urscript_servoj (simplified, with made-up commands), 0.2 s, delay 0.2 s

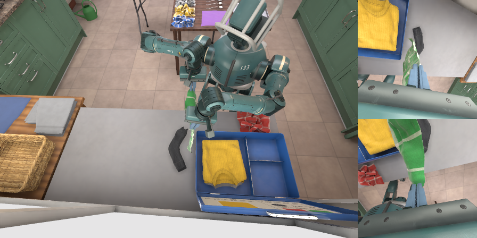R joints 127 36 -85 103 126 -107 52, 352 -128 1107, 0 1 -100, 37 -93 0, 2. L joints 110 -2 -69 47 -86 104 77, 536 -45 1107, 11 -23 -97, 37 -89 26, 2. Torso joints 279. Base. Camera 804 51 1725, -39 -24 -89, -43 90 -5
right: servoj([2.2130, 0.6347, -1.4824, 1.7990, 2.2049, -1.8717, 0.9135])
right: rq_move(251)
left: servoj([1.9135, -0.0281, -1.1963, 0.8255, -1.4939, 1.8095, 1.3369])
left: rq_move(250)
set_torso([0.279])
set_base([0.000, 0.000, 0.0000])

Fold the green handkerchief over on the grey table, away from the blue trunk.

right: servoj([2.2125, 0.6367, -1.4826, 1.7994, 2.2046, -1.8718, 0.9129])
left: servoj([1.9137, -0.0302, -1.1967, 0.8226, -1.4944, 1.8086, 1.3360])
left: rq_move(255)
set_base([0.006, -0.016, 0.0050])
